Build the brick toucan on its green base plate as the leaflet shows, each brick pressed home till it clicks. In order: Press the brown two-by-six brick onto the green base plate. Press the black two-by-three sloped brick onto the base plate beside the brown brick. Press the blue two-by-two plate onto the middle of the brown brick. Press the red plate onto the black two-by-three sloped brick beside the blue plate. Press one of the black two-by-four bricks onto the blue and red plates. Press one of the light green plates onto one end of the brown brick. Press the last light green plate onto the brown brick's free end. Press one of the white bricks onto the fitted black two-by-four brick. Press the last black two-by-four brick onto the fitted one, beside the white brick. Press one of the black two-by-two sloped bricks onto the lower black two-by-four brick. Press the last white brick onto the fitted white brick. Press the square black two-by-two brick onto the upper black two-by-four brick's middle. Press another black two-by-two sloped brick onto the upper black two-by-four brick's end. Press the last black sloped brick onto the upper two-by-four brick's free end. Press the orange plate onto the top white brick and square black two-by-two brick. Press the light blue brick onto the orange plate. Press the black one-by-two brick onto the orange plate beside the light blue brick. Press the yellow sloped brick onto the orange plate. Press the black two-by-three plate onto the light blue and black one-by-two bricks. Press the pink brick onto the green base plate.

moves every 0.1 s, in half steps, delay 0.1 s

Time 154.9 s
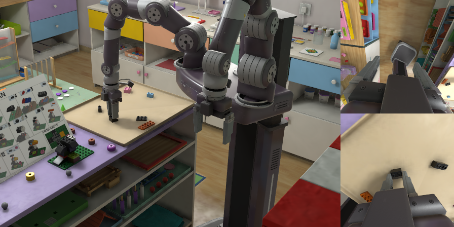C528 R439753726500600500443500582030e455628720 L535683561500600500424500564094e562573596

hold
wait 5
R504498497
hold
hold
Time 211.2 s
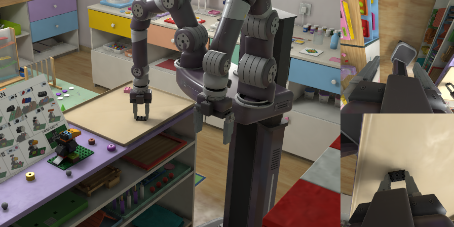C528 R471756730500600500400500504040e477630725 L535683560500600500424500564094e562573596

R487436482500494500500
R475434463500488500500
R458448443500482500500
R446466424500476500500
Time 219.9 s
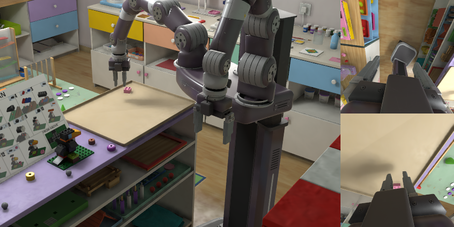C528 R443738782500600499400500507030e472626748 L535683561500600500424500565094e562573597

R526526590503518499500
R521534573503516499500
R513538546502510501500
R506536519502504501500
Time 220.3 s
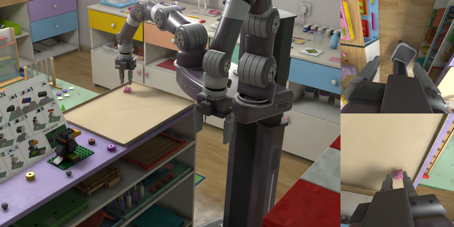C528 R449745800500600499402500520030e478640757 L535683561500600500424500565094e562573596

R500522504
hold
hold
R501498498
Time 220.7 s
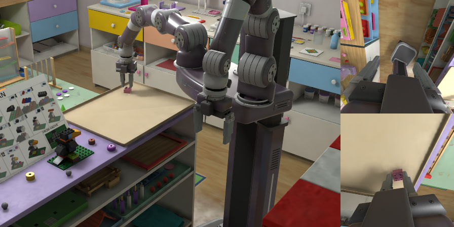C528 R449749801500600500402500521030e478647758 L535683561500600500424500564094e562573596

hold
hold
hold
R499498497
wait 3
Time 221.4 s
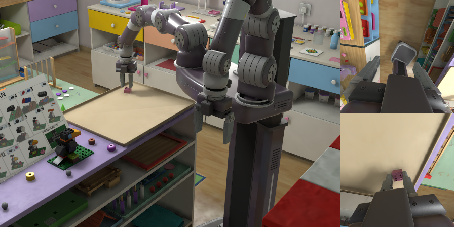C528 R449749801500600500402500521030e478647758 L535683561500600500424500565094e562573597

R501504498
R499510497500502500500
R499512497
R502512496
hold
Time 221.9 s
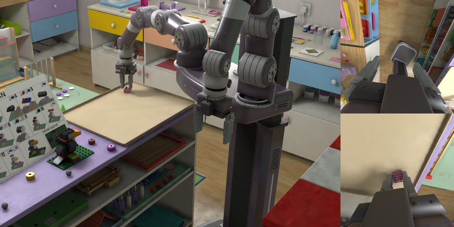C528 R448751801500600500402500522030e478649758 L535683561500600500424500565094e562573597

hold
hold
R500498500500500500483
hold
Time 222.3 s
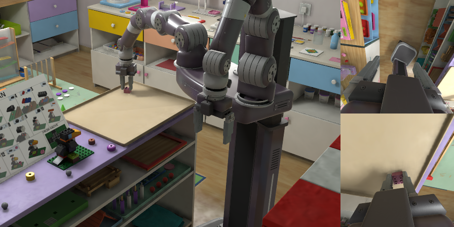C528 R448752801500600500402500522030e478649758 L535683561500600500424500565094e562573596

hold
hold
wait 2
R501474498
R501450494
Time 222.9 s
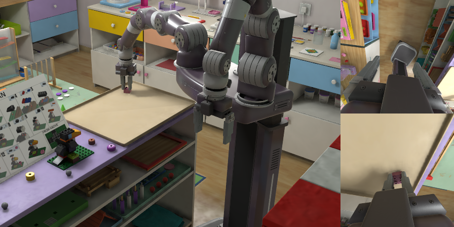C528 R448752801500600500402500522024e478650758 L535683561500600500424500565094e562573596

R498438474500496500500
R496438450500488500500
R491452422500482500500
R487472399498478499500
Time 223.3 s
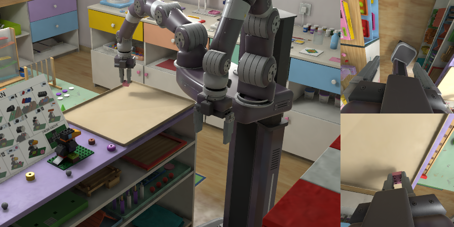C528 R447739793499600501401499516024e477635755 L535683561500600500424500564094e562573596

R485482391498476499500
R485482391498476499500
R486482389498476499500
R487482390498476499500
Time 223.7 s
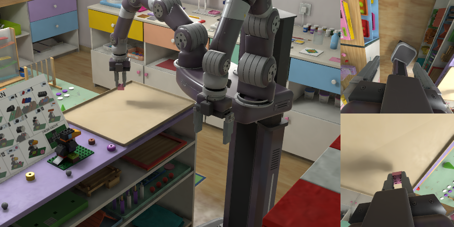C528 R444735770500600501400500498024e472621744 L535683561500600500424500564094e562573597

R487482390497476501500
R486482389497476501500
R486480389498476499500
R486482392498476499500e474470435 Le500502500
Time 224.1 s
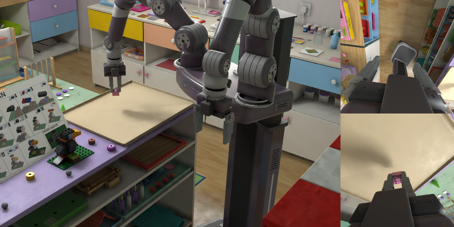C528 R440732746500600501402500480024e467613731 L535683561500600500424500564094e562573597

R486482392498476499500
R486482389499476502500
R486482389499476502500
R487482390498476499500
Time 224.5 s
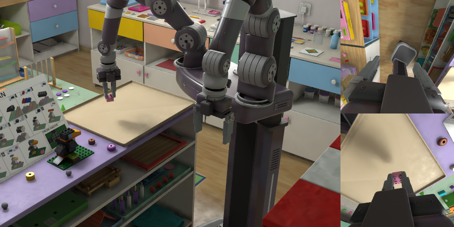C528 R436728722500600501407500463024e462607715 L535683561500600500424500564094e562574597

R486482392498476499500
R485482391497476501500
R485482391497476501500
R486482392498476499500
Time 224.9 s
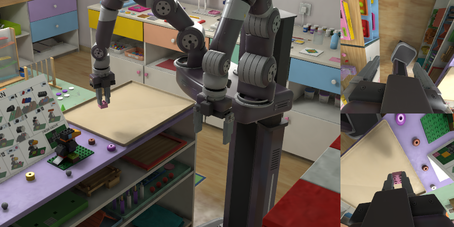C528 R433724698500600501415500447024e460603698 L535683560500600500424500565094e563574597

R485482391498476499500
R485482391497476501500
R485482391497476501500
R486484392497476501500
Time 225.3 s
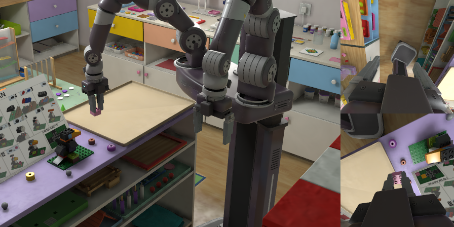C528 R429721674500600501426500432024e461602682 L535683560500600500424500565094e562574597

R487492399498476499500
R487504411498480499500
R491522445499488502500
R497540480
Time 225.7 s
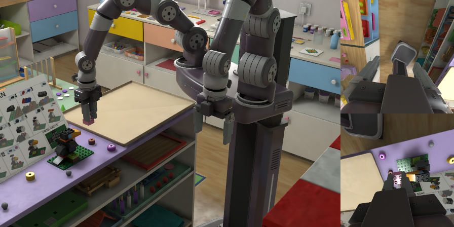C528 R426720654500600501438501422024e462605669 L535683560500600500424500565094e563574597

R501546498
R502544501
R502542501
R500542500
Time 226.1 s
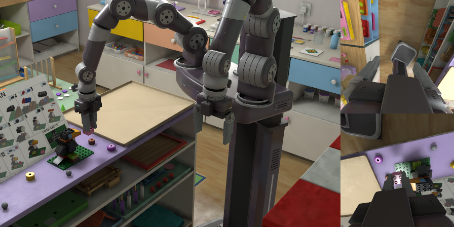C528 R426730653500600500439500421024e459612666 L535683560500600500424500565094e563574597

R502544501
R502544501499500502500
R502542501
R500540500
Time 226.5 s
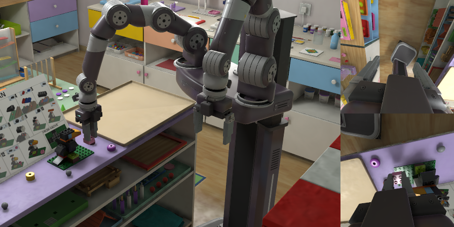C528 R426740653500600500439500421024e456620664 L535683560500600500424500565094e563574597

R502538501
R502530501
R502516501
hold
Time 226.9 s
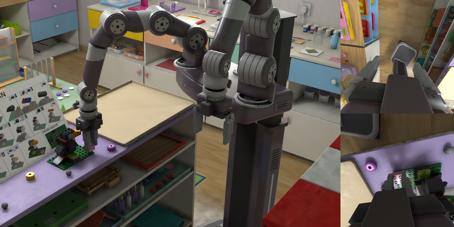C528 R426748653499600500439500421024e453628664 L535683560500600500424500565094e563574597

hold
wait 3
R503498504
hold
hold
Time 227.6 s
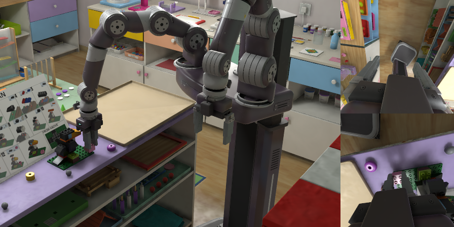C528 R426748653499600500439500421024e453628664 L535683560500600500424500565094e563574597

hold
R496502503500498500500
R493506505
R495508504
R498506504
